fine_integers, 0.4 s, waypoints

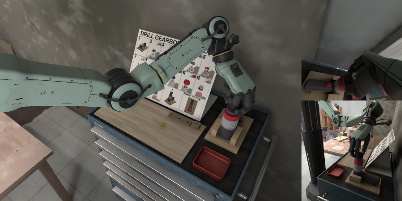R 714 -326 179, 0 0 -100, -28 -96 0, 34, tips 20 30 148, 31 83 150, 8 83 150, -13 49 75. Base. Camera 130 -502 711, 53 52 -67, 67 -74 -5
71363,-32611,17921,-31091,4413,39,3385,1984,2972,14800,3062,8257,14976,767,8277,14957,-1325,4853,7541,0,0,0

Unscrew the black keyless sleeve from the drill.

71385,-32628,17903,-31114,-4487,-33,1901,2172,5363,14109,2867,7042,14669,768,6869,14456,-1324,4957,7043,1,0,0
